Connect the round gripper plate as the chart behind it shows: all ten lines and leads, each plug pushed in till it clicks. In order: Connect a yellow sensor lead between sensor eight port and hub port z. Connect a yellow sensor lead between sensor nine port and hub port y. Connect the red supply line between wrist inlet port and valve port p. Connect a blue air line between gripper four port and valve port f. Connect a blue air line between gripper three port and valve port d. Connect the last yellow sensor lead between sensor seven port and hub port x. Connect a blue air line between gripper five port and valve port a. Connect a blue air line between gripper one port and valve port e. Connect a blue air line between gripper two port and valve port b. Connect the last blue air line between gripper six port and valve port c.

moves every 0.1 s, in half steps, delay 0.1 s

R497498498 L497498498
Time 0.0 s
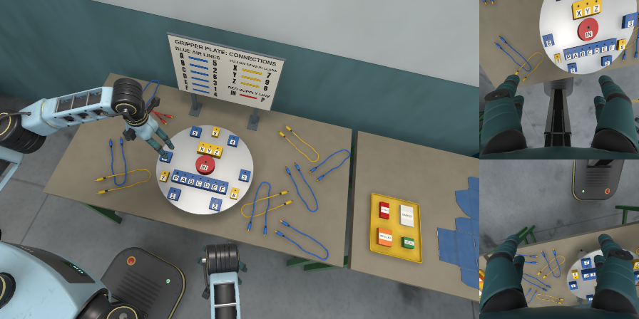C565 R504713259500600500410500543112t519434631i519566631m481566631r481434631e502652183 L445688346500600500590500457112t519566631i519434631m481434631r481566631e373655333

R497504498 L496504499
R497518498e503520502 L496518499e503520499
R497536501e503536502 L496538499e502536501
R497552501e502548504 L498554499e500550500
R498556499e501552503 L498556499e500554500
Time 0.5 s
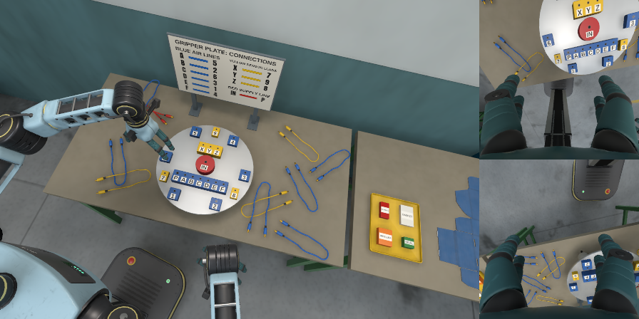C565 R504717259500600500410500543112t519434631i519566631m481566631r481434631e503656183 L445693346500600500590500457112t519566631i519434631m481434631r481566631e373661333

R498554499e502552501 L497554498e501554498
R497542498e500554500 L497542498e504550498
R497526498e502542501 L496526499e505534496
hold
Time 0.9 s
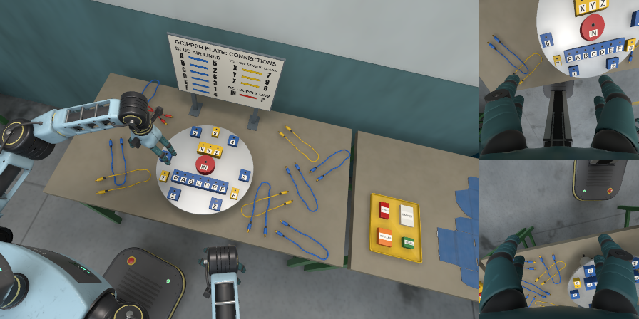C565 R504726259500600500410500543112t519434631i519566631m481566631r481434631e502665183 L445702346500600500590500457112t519566631i519434631m481434631r481566631e373669333

hold
L497500498
hold
hold
hold
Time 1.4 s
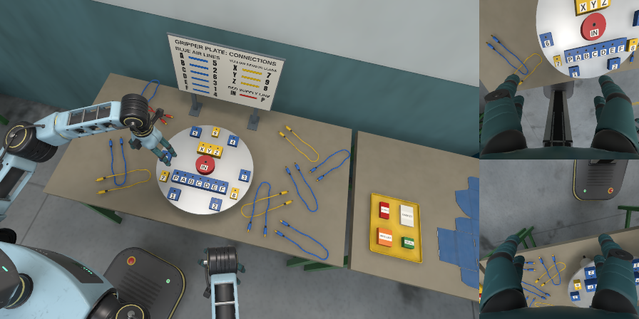C565 R504727259500600500410500543112t519434631i519566631m481566631r481434631e502666183 L445702346500600500590500457112t519566631i519434631m481434631r481566631e373670333

R493498503502500501500
R480500515509500508500
R459502535517498521500
R435500557529498536500
R410492579539498549500
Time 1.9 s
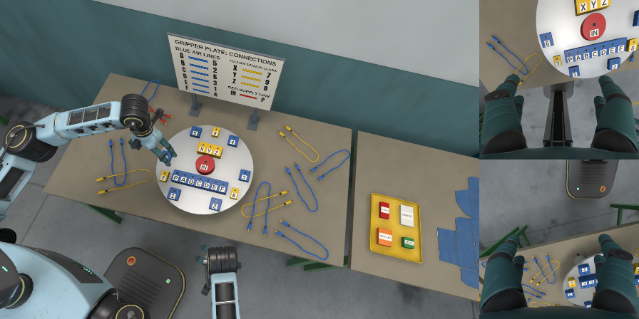C565 R498728265489599508410487542112t519434631i519566631m481566631r481434631e504668184 L445702346500600500590500457112t519566631i519434631m481434631r481566631e373670333

R390474602551502564500
R377448620560510575500
R376416633567518587500
R391382643570530596500
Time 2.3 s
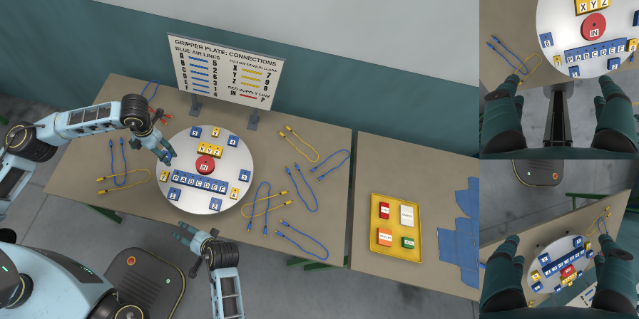C565 R477720285453579540428440533112t519434631i519566631m481566631r481434631e507674187 L445702346500600500590500457112t519566631i519434631m481434631r481566631e373670333

R420358646567544604500
R463348647558558610500
R510360645543572611500
R555396636522584609500
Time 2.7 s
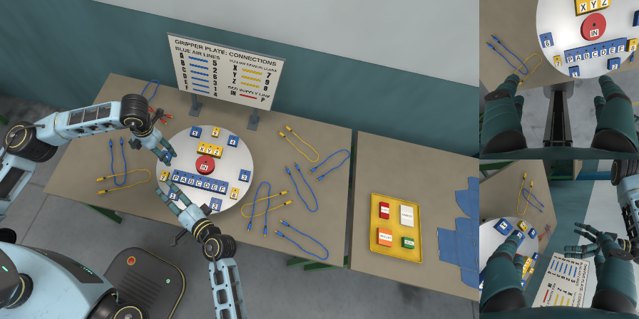C565 R469691315442515580497401516112t519434631i519566631m481566631r481434631e512681194 L445702346500600500590500457112t519566631i519434631m481434631r481566631e373670333

R584450625500592604500
R597520610472594595500
R586586587445590584500
R559646555418580570500e519524583
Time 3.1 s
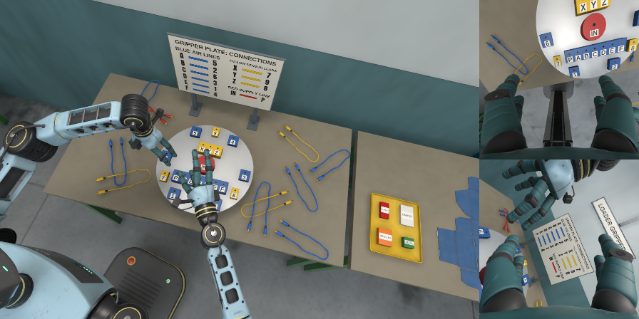C565 R484692333481506598553417515112t519434631i519566631m481566631r481434631e516689205 L445702346500600500590500457112t519566631i519434631m481434631r481566631e373670333

R530678520401568561500e514516587
R511658502399556560500e510508592
R502602504410546557500e506500598
R498534503424534548500e501492595
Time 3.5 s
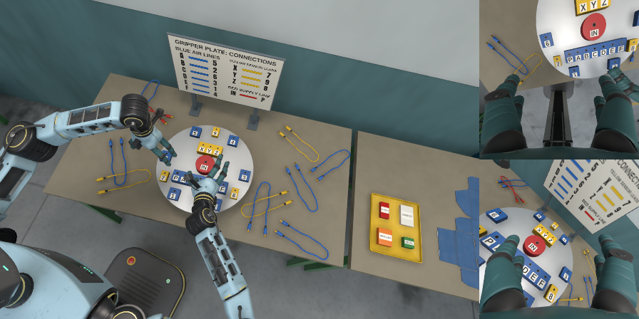C565 R490720336503556583586457526112t519434631i519566631m481566631r481434631e518691220 L445702346500600500590500457112t519566631i519434631m481434631r481566631e373670333

R488482497433520534500
R471454483442504526500
R459442472449494521500
R453440466456488518500
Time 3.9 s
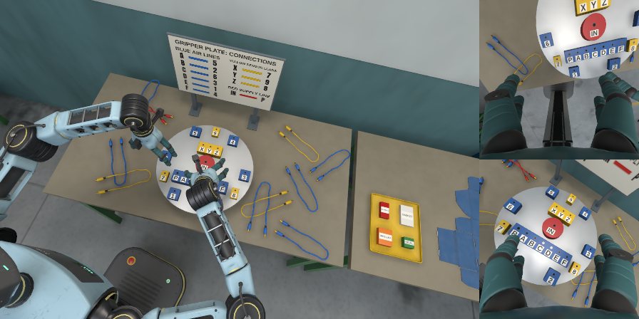C565 R487716334495582557594484530112t519434631i519566631m481566631r481434631e517687233 L445702347500600500590500457112t519566631i519434631m481434631r481566631e373669333

R455446467464484517500
R463456472472484513500
R475470480483488508500
R485482490491494503500
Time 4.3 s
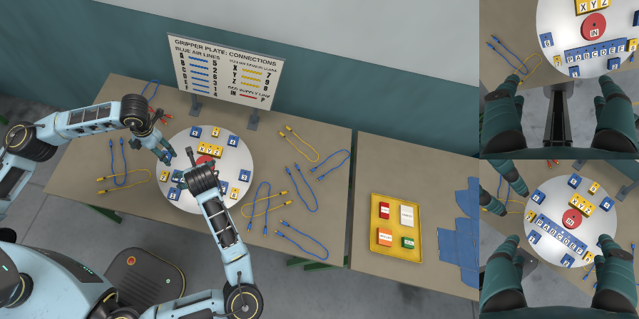C565 R480708328484590540592499540112t519434631i519566631m481566631r481434631e516683239 L445702346500600500590500457112t519566631i519434631m481434631r481566631e373669333

hold
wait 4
R497498498
R495498497
hold
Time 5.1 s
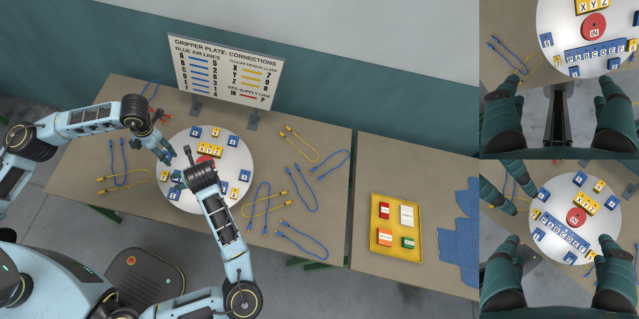C565 R479707328483591538591500541112t519434631i519566631m481566631r481434631e515683240 L445702346500600500590500457112t519566631i519434631m481434631r481566631e373670333

hold
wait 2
L494500498498500499500
L489502495493502500500
L484506492486506503500e494502501
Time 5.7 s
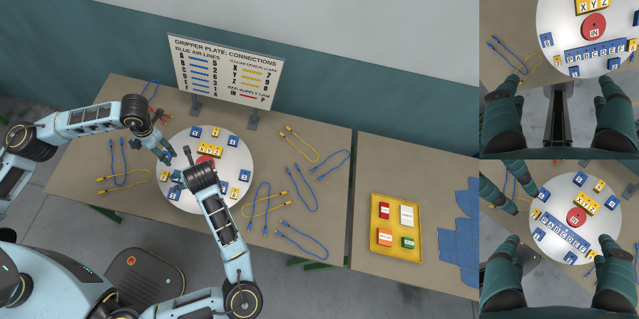C565 R479707327483591538591500541112t519434631i519566631m481566631r481434631e515683240 L445702346500600499590500457112t519566631i519434631m481434631r481566631e373670333

L479512485479508503500e492502504
L474514482470512501500e488504507
L467512478461514500500e482508509
L463510472453516497500e482508512
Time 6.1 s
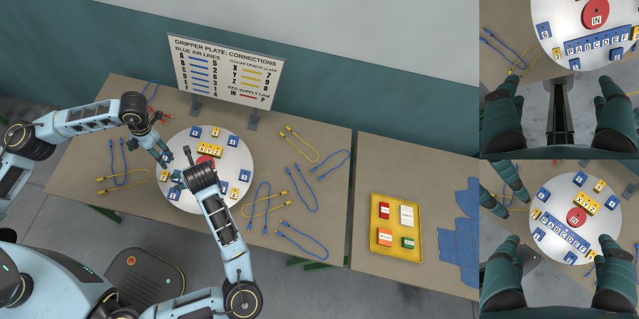C565 R479707327483591538591500541112t519434631i519566631m481566631r481434631e515683240 L442705344498599486588495452112t519566631i519434631m481434631r481566631e370670335

L467508463442516492500e479516513
L476504450432512483500e470528516
L497496430417506470500e470548519
L521480408399492456500e465574522
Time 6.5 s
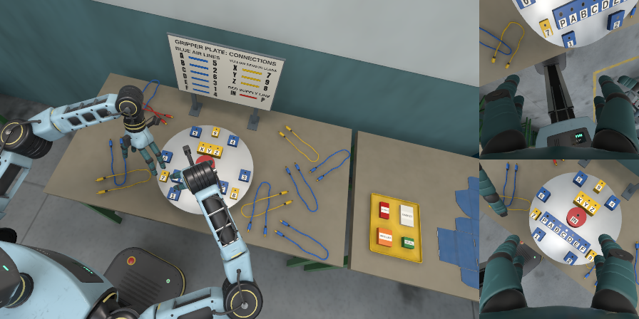C565 R479707328483591538591500541112t519434631i519566631m481566631r481434631e515683240 L437706336502588452582471450112t519566631i519434631m481434631r481566631e365675337

L545446398379474447500e458602520
L562402416367454446500e449610514
L566368456373440452500e442598507
L565358501387430464500e444578503
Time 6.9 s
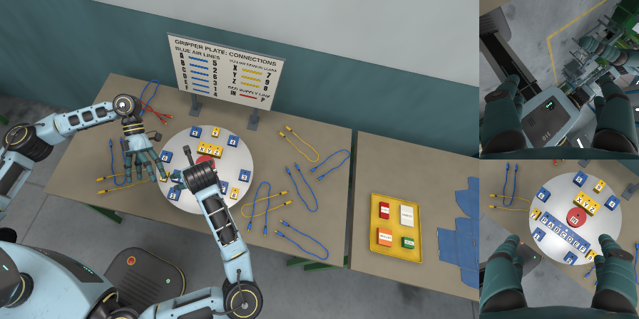C565 R479707328483591538591500541112t519434631i519566631m481566631r481434631e515683240 L447694319533532411570428500112t519566631i519434631m481434631r481566631e356691340

L560364536398426476500e444556501
L553382565401424489500e447542500
L542404587401426500500e443534498
L531432601396430514500e445530496
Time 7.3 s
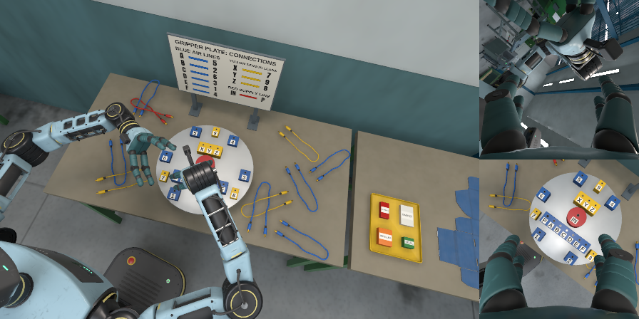C565 R479707327483591538591500541112t519434631i519566631m481566631r481434631e515683240 L459670326570476433545442568112t519566631i519434631m481434631r481566631e347698341

L530456595388440530500e456518497
L540476569376456547500e477492501
L553496536365470563500
L544518528357476572500e503436509
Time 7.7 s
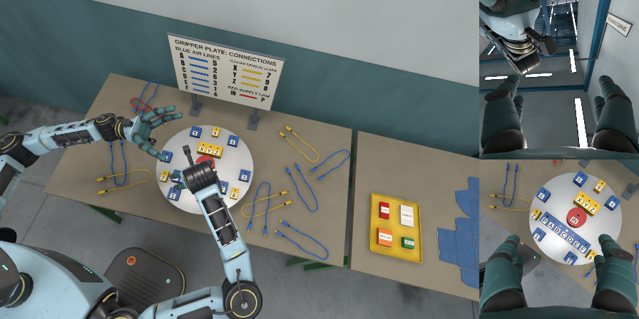C565 R479707328483591538591500541112t519434631i519566631m481566631r481434631e515683240 L466661342592464483521509597112t519566631i519434631m481434631r481566631e342697341

L505532549357466575500e490426508
L450542580362454571500e468430505
Re500500500 L398544593368442565500e451432498
L360542581375434560500e440436493
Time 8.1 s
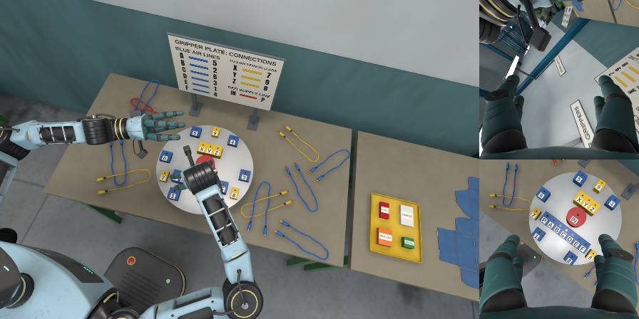C565 R479707327483591538591500541112t519434631i519566631m481566631r481434631e515683240 L466668354598508519483581556112t519566631i519434631m481434631r481566631e337685342

L335538554381430557500e440440488
L321532521388430554500e436446483
L311530493393428551500e440456481
L318534476396422546500
